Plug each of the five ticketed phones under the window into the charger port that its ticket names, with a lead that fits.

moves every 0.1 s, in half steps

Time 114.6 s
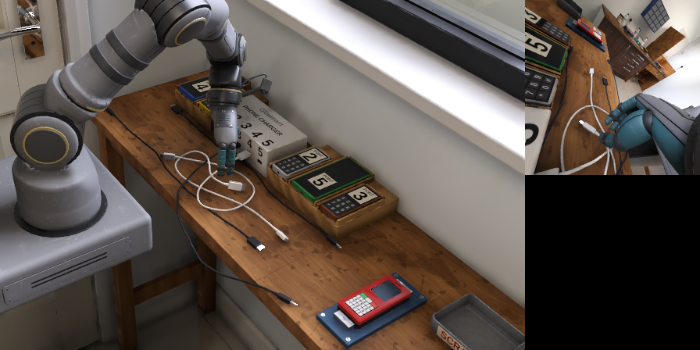C537 R491709536500600500496500400014t513526604i518553605m503553606e470615503

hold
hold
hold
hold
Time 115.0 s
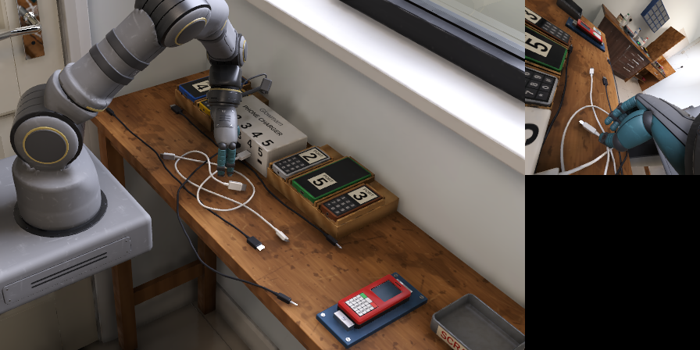C537 R491709536500600500496500400014t513526604i518553605m503553606e470615503

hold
R506508499500498500500t500505500i500495500m500495500
R514518497500496500500
R518528498500494500500t500503500i500497500m500497500
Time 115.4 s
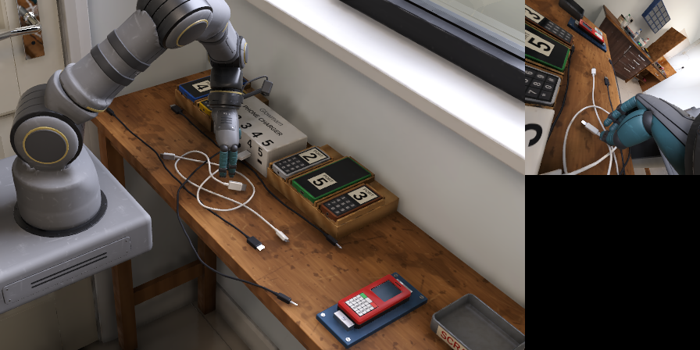C537 R492711536500600500497500400006t513530605i518549605m503549606e471616503

R518532498500494500500t501513496i499492497m501495498
R512528499t500502500i500499500m500499500
R508522499t501510496i499493497m500495498
R504514498t503519490i499486494m500492496
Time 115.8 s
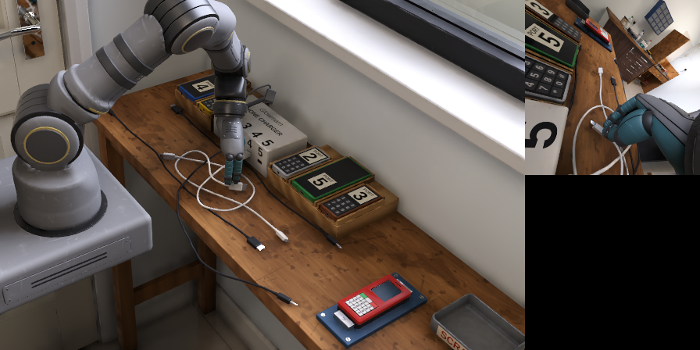C537 R494715536500600500499500400000t513537603i517544604m503545604e473619504

R502512500t500496501i500502501m500501500
R500508500
R500508500m500504502
Rt500496502
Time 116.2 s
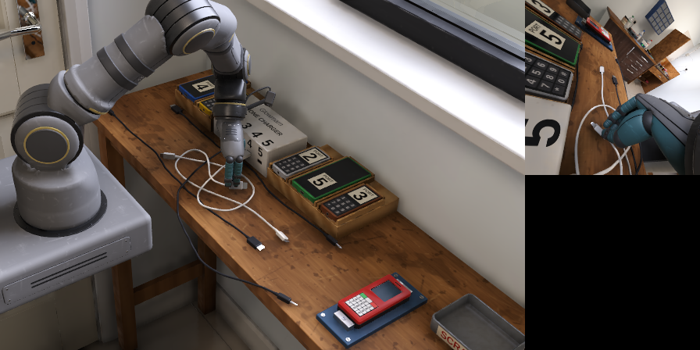C537 R494717536500600501499501400002t512532604i517547605m503547605e474620504

Rt500497501
hold
R500506500t501499501
R502506502
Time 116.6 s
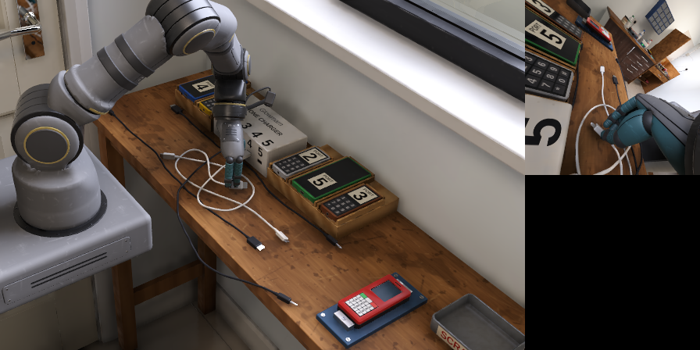C537 R494717536500600501499501400004t512530605i517547605m503547605e474620504

hold
R502506502
Rt501502500
R500504502
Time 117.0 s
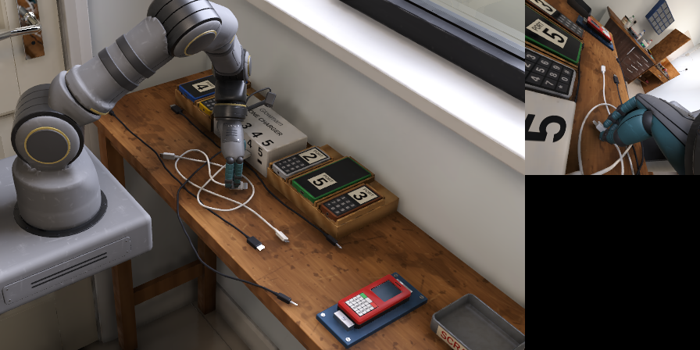C537 R494717537500600500499500400005t513529606i517547605m503547605e474621505

R500504502t501503499
R500506502
R500506502
Rt500503499
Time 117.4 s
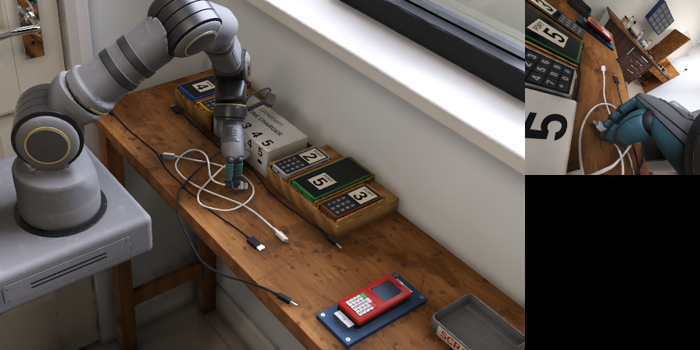C537 R494717537500600500499500400005t513530605i517547605m503548605e474621505

Rt500504498
hold
Rm501499501
hold
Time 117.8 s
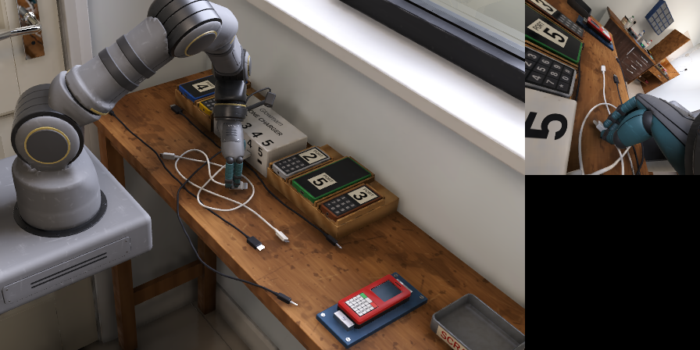C537 R494717537500600500499500400004t513531604i517547605m504548605e474621505

Rt501507498i500496499m500498500
Rm500497498
hold
R500506504
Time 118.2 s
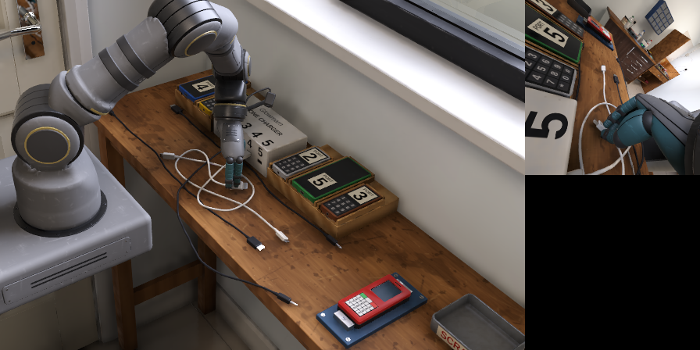C537 R494718537500600500499500400003t513532604i518546605m504549605e474621505

Rm500497499
R501506506
R501506506
R501506508
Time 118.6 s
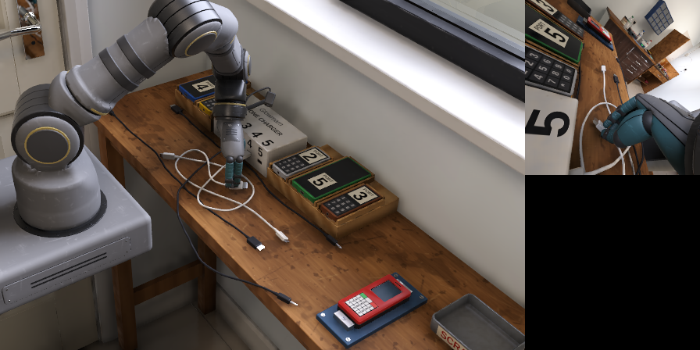C537 R494717537500600500499500400003t513532604i518547605m504549605e475621506

hold
hold
hold
Ri500497499
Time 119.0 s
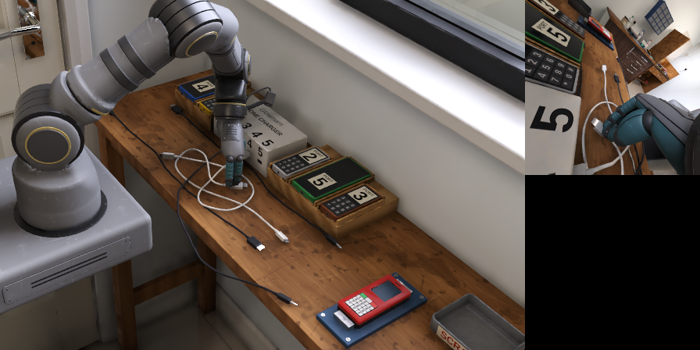C537 R494718538500600500499500400000t513535603i517544605m504546604e475622506

Rt499496502i500503501m500501501
Ri500504501
hold
Rt500499500i501505501
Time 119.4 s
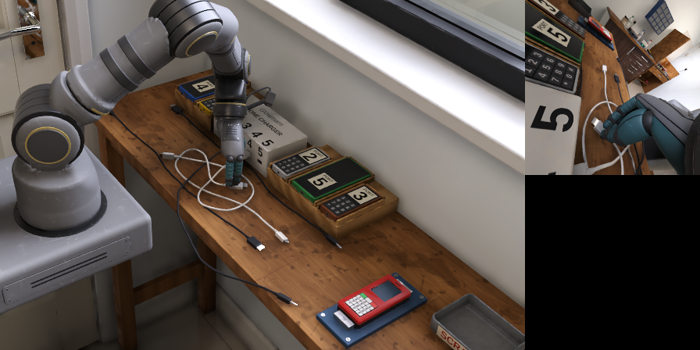C537 R494718538500600500499500400002t513531605i517545605m504547605e475622506

hold
R502504498
R504504498t500497500i500507502m499504501
R504504498500502500500i500508502m499505501
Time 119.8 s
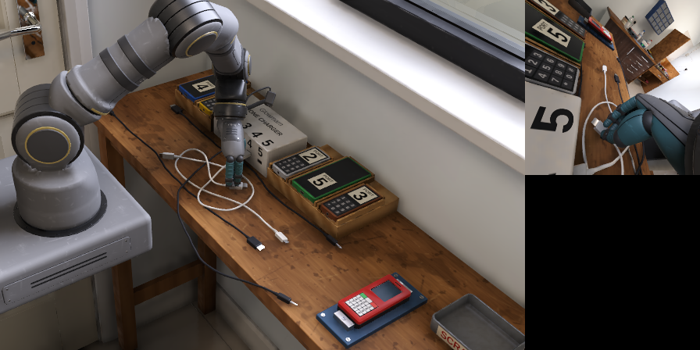C537 R494718538500600500499500400003t513531604i518547605m504547605e475622506

R504506498
Ri500507501m500504501
Ri500500499
Ri500497499m500505502
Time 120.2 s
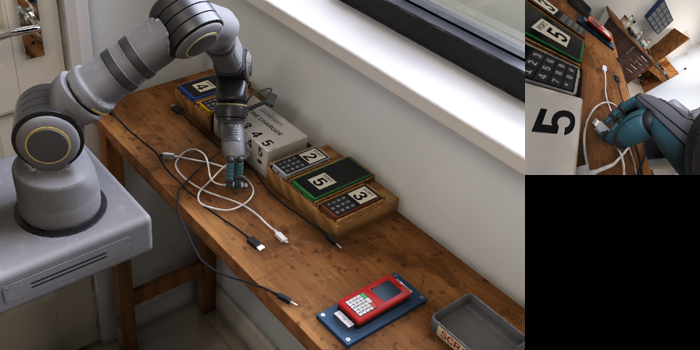C537 R495718538500600500498500400009t513529605i518553606m503548604e475622506

Ri500496500
Ri500497500m500505503
Rm500505503
hold
